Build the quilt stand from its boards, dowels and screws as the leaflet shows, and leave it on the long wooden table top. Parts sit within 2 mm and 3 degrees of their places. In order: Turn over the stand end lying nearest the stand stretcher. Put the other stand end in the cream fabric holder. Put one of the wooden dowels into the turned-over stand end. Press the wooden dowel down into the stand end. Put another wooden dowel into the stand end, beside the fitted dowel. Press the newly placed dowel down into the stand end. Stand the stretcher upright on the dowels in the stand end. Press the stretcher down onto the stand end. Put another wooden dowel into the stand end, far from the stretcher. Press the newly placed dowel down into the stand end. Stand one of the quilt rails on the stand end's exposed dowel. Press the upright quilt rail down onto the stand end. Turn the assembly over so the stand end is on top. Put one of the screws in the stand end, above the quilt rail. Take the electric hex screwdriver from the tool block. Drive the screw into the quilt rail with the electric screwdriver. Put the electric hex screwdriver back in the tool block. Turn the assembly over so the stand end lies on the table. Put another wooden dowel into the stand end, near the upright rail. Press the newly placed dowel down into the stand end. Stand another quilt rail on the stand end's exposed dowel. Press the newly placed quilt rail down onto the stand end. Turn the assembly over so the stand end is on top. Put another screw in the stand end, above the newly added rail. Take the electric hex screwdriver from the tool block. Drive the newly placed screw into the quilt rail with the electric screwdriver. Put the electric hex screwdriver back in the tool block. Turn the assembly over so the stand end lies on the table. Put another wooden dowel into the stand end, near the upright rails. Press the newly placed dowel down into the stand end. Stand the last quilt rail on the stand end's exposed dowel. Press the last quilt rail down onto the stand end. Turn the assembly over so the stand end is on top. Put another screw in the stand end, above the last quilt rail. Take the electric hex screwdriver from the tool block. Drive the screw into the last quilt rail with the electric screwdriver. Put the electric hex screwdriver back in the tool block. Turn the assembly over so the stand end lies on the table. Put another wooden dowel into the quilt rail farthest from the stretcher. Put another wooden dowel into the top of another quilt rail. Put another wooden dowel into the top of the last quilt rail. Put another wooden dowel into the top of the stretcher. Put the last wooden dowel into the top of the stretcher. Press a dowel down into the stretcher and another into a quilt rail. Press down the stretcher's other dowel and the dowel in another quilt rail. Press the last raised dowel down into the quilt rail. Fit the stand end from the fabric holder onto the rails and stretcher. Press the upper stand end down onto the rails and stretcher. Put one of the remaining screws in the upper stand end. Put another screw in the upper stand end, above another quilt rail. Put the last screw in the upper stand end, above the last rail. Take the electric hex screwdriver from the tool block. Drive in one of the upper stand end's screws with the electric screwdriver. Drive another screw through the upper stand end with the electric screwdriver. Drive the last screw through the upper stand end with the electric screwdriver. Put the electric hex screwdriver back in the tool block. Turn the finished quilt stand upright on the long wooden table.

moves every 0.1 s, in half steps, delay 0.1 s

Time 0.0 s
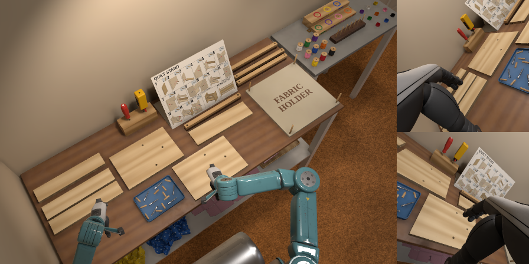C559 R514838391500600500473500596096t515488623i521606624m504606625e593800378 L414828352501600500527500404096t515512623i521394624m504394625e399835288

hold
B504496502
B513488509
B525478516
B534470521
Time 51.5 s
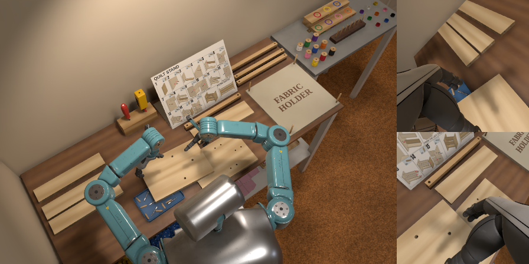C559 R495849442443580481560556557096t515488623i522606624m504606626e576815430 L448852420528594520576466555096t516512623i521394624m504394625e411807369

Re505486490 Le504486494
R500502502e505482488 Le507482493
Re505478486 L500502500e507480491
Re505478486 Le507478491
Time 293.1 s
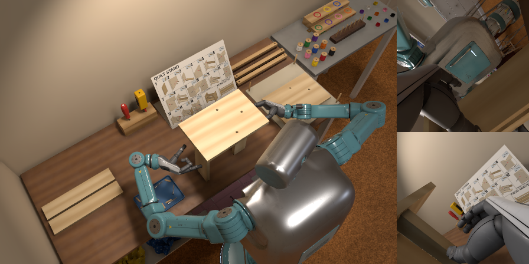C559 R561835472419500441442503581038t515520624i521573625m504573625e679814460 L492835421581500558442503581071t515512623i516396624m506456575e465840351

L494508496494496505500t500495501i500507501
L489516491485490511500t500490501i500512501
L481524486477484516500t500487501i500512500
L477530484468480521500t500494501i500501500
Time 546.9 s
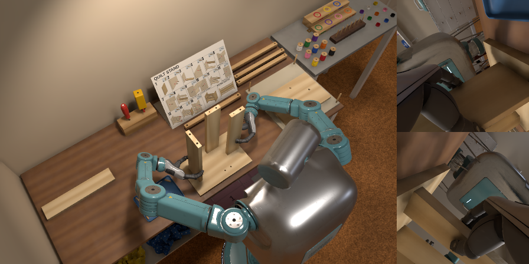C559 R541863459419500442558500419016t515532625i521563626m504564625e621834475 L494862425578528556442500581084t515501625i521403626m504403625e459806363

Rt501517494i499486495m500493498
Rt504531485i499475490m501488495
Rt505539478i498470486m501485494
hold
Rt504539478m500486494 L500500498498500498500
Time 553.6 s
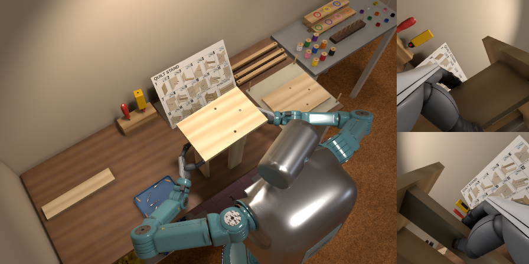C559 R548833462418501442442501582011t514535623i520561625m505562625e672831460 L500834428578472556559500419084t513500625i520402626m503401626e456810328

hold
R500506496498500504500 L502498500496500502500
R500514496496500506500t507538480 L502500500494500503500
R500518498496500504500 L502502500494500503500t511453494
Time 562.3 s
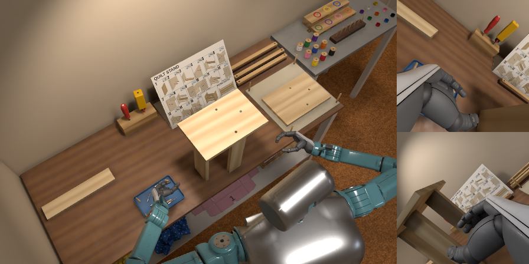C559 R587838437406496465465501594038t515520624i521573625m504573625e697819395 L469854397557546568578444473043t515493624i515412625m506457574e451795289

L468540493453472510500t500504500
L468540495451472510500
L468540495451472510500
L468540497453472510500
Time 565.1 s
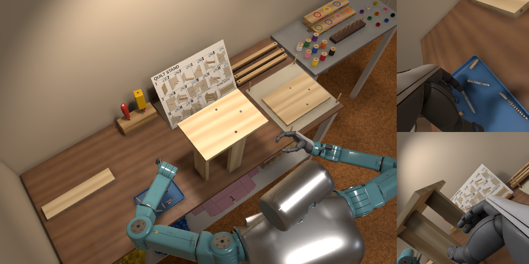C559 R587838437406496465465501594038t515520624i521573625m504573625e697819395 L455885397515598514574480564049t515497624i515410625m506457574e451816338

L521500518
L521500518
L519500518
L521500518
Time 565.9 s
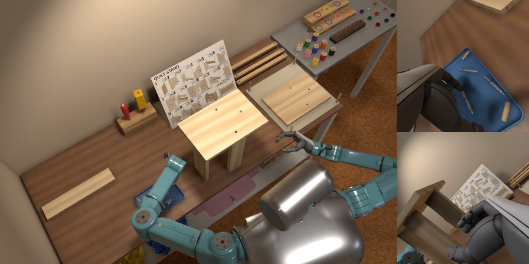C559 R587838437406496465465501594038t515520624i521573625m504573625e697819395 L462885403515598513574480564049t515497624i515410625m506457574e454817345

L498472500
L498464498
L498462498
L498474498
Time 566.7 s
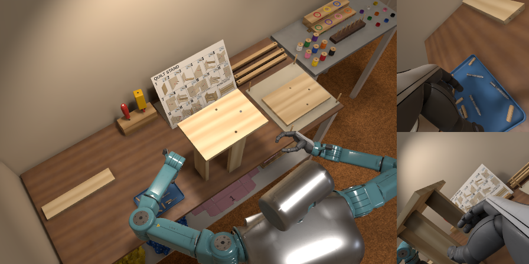C559 R587838437406496465465501594038t515520624i521573625m504573625e697819395 L461877402515598513575480563048t515497624i515410625m506457574e452814344

L484508495500518504500t500492490i501511483
L475510490499530506500t500488483i501511484
L469512487497538508500t501491485i502509490
L465514487497546510500t501490491i501510497
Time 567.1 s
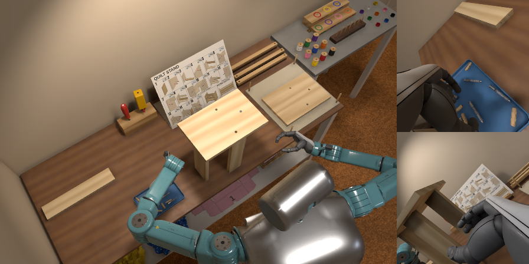C559 R587838437406496465465501594038t515520624i521573625m504573625e697819395 L456879400513599509588484545028t516484608i516425608m506457574e451813340

L463516487497548510500t501490497i501511500
L463518485497550512500t501488499i501511500
L463518485497550512500i501505500
L463516485497550510500t501494500i501504500
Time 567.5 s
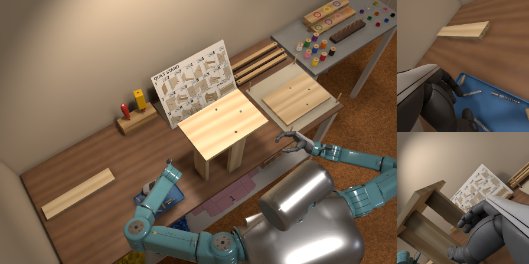C559 R587838437406496465465501594038t515520624i521573625m504573625e697819395 L449882397508600504599492515011t517473606i518436608m506457574e448812332

L463516485497548510500t500496500i500502500
L467514485499542510500t500501499i501506498m500500499
L473512488499536508500t500503500i500501500m500499500
L483508492499526506500t500499500i500501500
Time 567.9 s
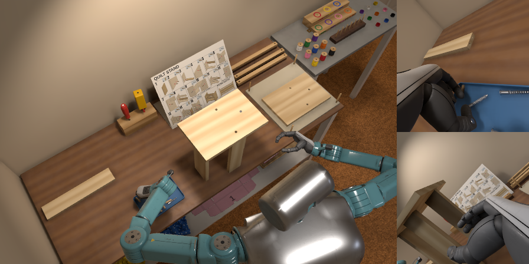C559 R587838437406496465465501594038t515520624i521573625m504573625e697819395 L441885394502600500599498483008t517471606i518440607m506457574e447811323

L488506495500516504500t501492497i501507497m500500499
Lt500499500i499499500m500500501
L498500500500502500500t500500501m500500501
Li499495502m500500501
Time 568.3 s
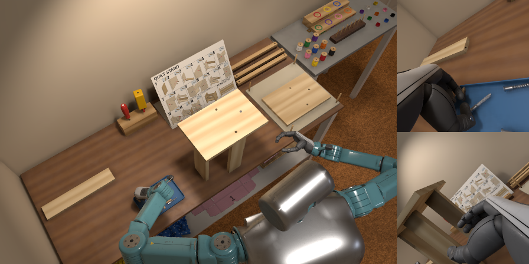C559 R587838437406496465465501594038t515520624i521573625m504573625e697819395 L440886393500600500597500476005t518468606i518440607m506456574e447810321

hold
hold
L500514500
L500528502
L500534502500502500500
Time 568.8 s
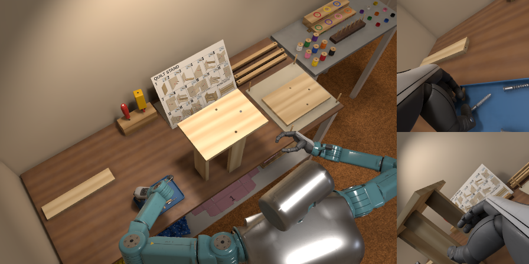C559 R587838437406496465465501594038t515520624i521573625m504573625e697819395 L440888394500600500597500476006t517468607i518438608m506456574e447811322

L500530500
L502522500
L502514500
L500508500
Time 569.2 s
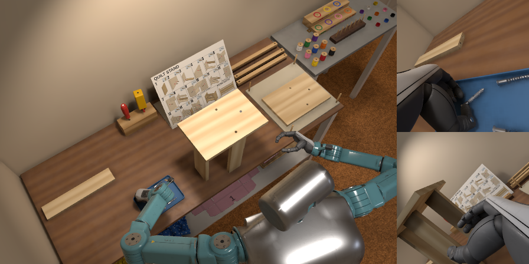C559 R587838437406496465465501594038t515520624i521573625m504573625e697819395 L440893394500600500597500475006t517468607i518438608m506456574e447813323

hold
hold
Lt500497500i500503500
Lt500495500i500505500
L500502500
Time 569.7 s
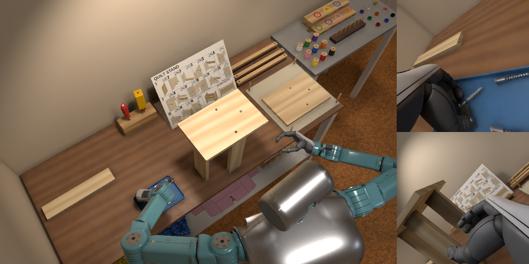C559 R587838437406496465465501594038t515520624i521573625m504573625e697819395 L440894394500600500597500475004t517467607i518439608m506456574e447813323

Li500505500
Li500505500
hold
Lt500502500i500501500
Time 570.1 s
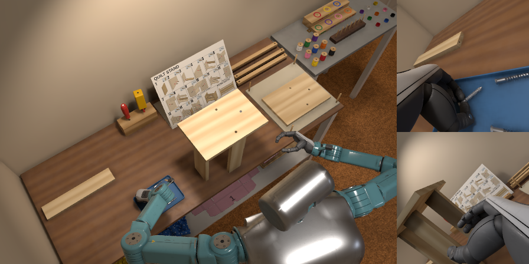C559 R587838437406496465465501594038t515520624i521573625m504573625e697819395 L440894394500600500597500475000t517463607i519444608m506457574e447813323

Lt500500498i500501499m500500499
L500504500t501498497i501502498m500500497
Lt501498498
Lt500498499i500503499m500500497
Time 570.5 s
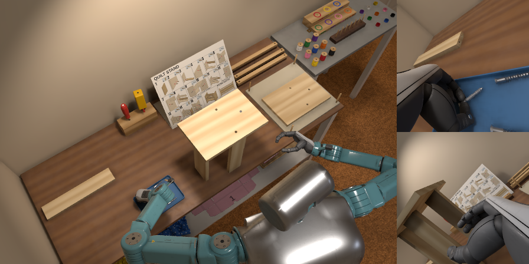C559 R587838437406496465465501594038t515520624i521573625m504573625e697819395 L440894394500600500597500475000t518463605i519446606m506456572e447813323

Lt500498500m500500497
Lm500500497
Lm500500497
L500500500m500500497
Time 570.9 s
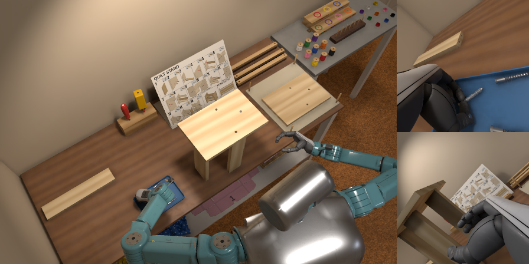C559 R587838437406496465465501594038t515520624i521573625m504573625e697819395 L440894394500600500597500475000t518463605i519446607m506456569e447813323

L500496500m500500499
L500490500m500500501
L500484500t500497499i500503499m500500502
L500480500
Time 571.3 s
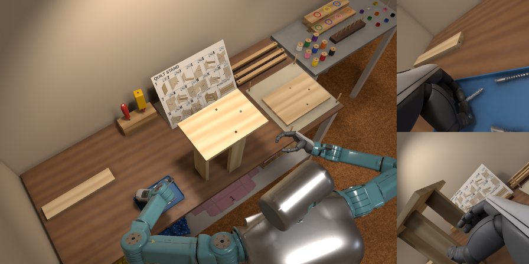C559 R587838437406496465465501594038t515520624i521573625m504573625e697819395 L440893394500600500597500475000t518463606i519446607m506456568e447813323

L500478500t501496498i501504498
L500476500t501495498i501505498
L500474500m500500499
L500478500t500495498i501506497
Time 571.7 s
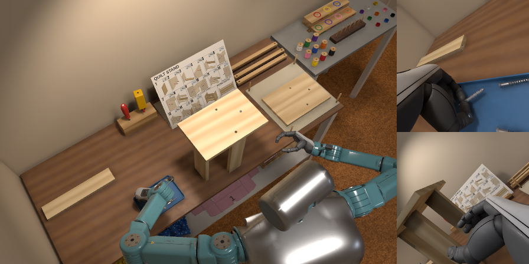C559 R587838437406496465465501594038t515520624i521573625m504573625e697819395 L440888394500600500597500475000t518462605i519447608m506456568e447811321

Lt500494497i501507496m500499498
L500498500t500493497
Lt501492497i502508496
hold
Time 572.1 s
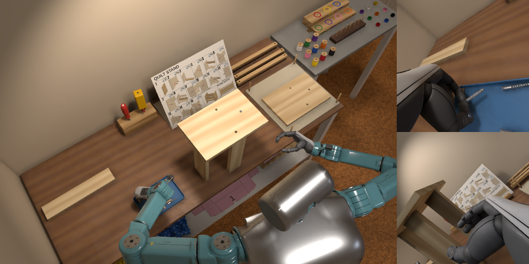C559 R587838437406496465465501594038t515520624i521573625m504573625e697819395 L440886394500600500597500475000t518462606i519447608m506456566e447810321

R502496498 L502498500t501491496i501509495m500500498
R507480493504498498500 L508480503502506498500t501490495i499509494
R515460485506496497500 L515458507504514496500
R526436476511494493500 L525434510508522497500
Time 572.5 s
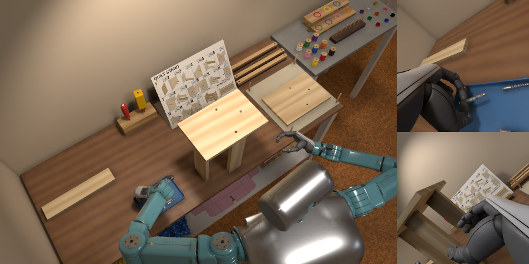C559 R588834436407498464464500593038t515520624i521573625m504573625e699814394 L442882395501600501596499471000t517462606i519448608m506456565e446809319

R533420469515492491500 L533418513510528495500
R537406463517490491500 L539404515510532495500
R541398461517490491500 L541396518511534493500
R542394459517490491500 L543392518513536493500
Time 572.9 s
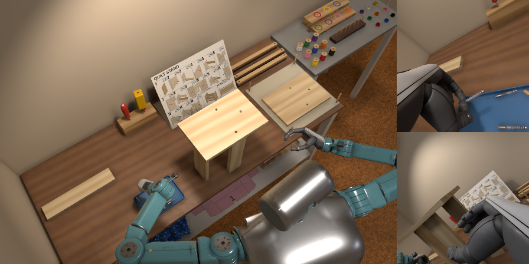C559 R595818429409507459459493591038t515520624i521573625m504573625e703788388 L448865398505600508588499453000t517462606i519448608m506456565e446803312

R542394459519488492500 L543392518513536493500
R542394459519488492500 L543394518513536493500
R541398465519488490500 L542394520513536493500
R536414483519488490500 L542394520513536493500
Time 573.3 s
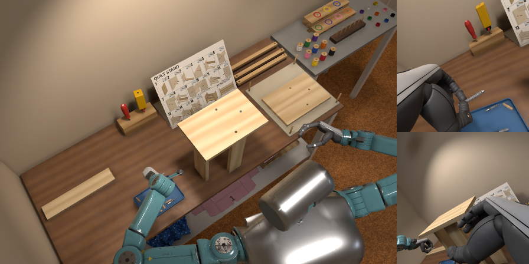C559 R604797421413519455452484586038t515520624i521573625m504573625e699761372 L458842402513598514573501432000t517462606i519448608m506456565e446798307

R527436510519488490500 L540394520513536493500
R515470556523486488500 L542394520511536493500
R504500597525486486500e480504591 L542394520511536493500t503489494i502511493m500500499
R498518618525486486500e458494615 L542394522513534493500e498478526
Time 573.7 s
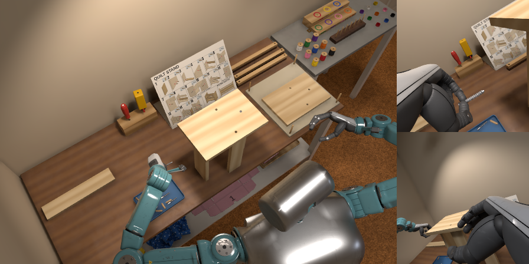C559 R609786426420535451442476578038t515520624i521573625m504573625e694756377 L467820405521596518553505415000t517462606i519448608m506456564e446795309

R496520616527486486500e442486611 L540394522513534493500e499474532
R494516598525486488500 L540392520513536493500
R495514580519490490500 L541394518513536493500
R499512558513494493500 L542394520513536493500
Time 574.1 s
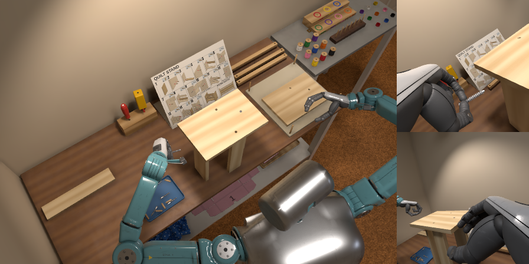C559 R609790448430551450431469566038t515520624i521573625m504573625e684754397 L476797410531593520530511405000t517462606i520448608m506456564e446790318

R501506538508498495500 L542396520513536493500
R500502518506500499500 L544404520512534499500
R499500506502500500500 L546418520511530507500
L552454521510522525500e516462548
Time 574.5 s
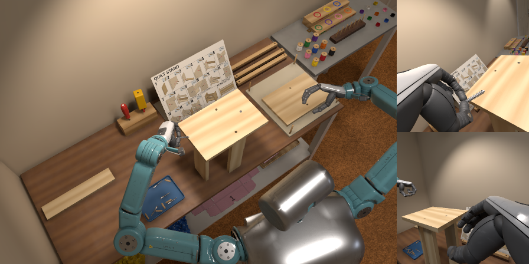C559 R609792455432556452429468562038t515520624i521573625m504573625e681755401 L485776414537591520505519402000t517462606i520448608m506456564e448784331

L556490523510514545500
L560512521511510555500
L560516521511510557500
L560518521511510557500
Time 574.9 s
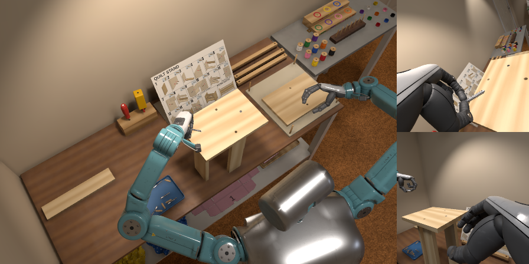C559 R609792455432555452429468563038t515520624i521573625m504573625e681755401 L498775419505597524485525404000t517462606i520448608m506456564e452776340

L560518521511510557500
L562518521513510557500
L560520521511510557500
L560520521511510557500t503489494i501511492m500499499
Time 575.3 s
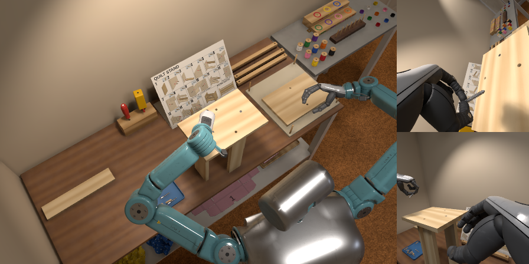C559 R609792455432555452429468563038t515520624i521573625m504573625e681755401 L508778423472590532470524408000t517462606i520448608m506456564e459769351

L560520521511510557500
L561522519511510557500
L559522519511510557500
L556522521511510557500
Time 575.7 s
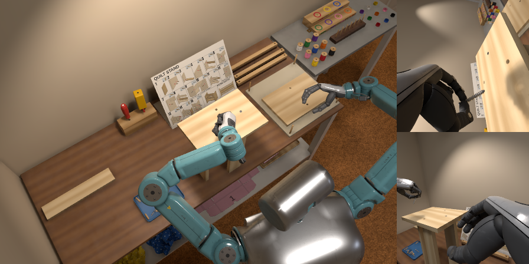C559 R609792456432555452429468563038t515520624i521573625m504573625e681755401 L519781428440568542455515412000t518462606i520448608m506455563e471762362

L556524521511510557500e573464542
L556526521511510557500e584446527
L555526519512510553500e593438514
L541530514509508541500e575460512
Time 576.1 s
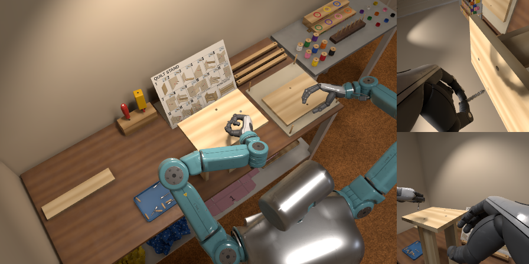C559 R609792456432555452429468563038t515520624i521573625m504573625e681755401 L530785433422535551446501416000t518462606i520448608m506455563e488752368

L523536510504504526500
R498500500 L510536505501502512500
L504530502
hold
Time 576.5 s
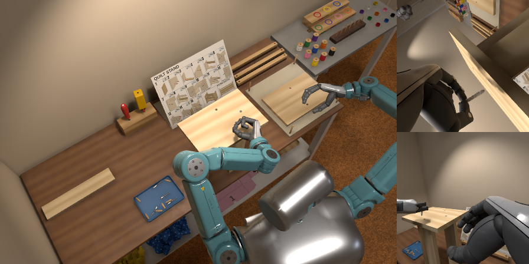C559 R609792456432555452429468563038t515520624i521573625m504573625e681755401 L534792435418520554444494418000t518462606i520448608m506455563e495752372

L500504498
hold
L498500500
hold
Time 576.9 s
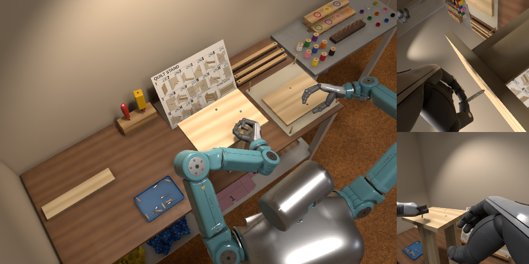C559 R609792455432555452429468563038t515520624i521573625m504573625e681755401 L535793434419520554444495418000t518462606i520448608m506455563e495752372

hold
hold
hold
R500500502
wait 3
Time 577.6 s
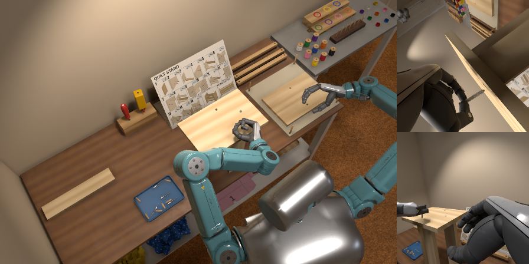C559 R609792456432555452429468563038t515520624i521573625m504573625e681755401 L534793434419520554444495418000t518462606i520448608m506455563e495752372

L500500500504500498500
L500500502508500495500
L500502502513500493500
L498502502517498491500t504489495
L498502500517498489500
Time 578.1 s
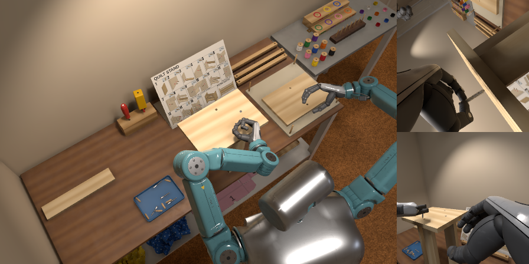C559 R609792456432555452429468563038t515520624i521573625m504573625e681755401 L534793435419519556444502417000t518462606i520448608m506455563e495753373

L498500500515500491500
L498500502510500495500
L500500502508498497500
hold
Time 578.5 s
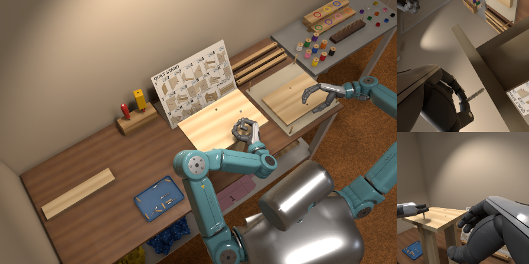C559 R608792456432555452429468563038t515520624i521573625m504573625e681755401 L534793435420518557445514418000t518462606i520448608m506455563e495754374

hold
hold
L498500500
hold
L500500500496502502500
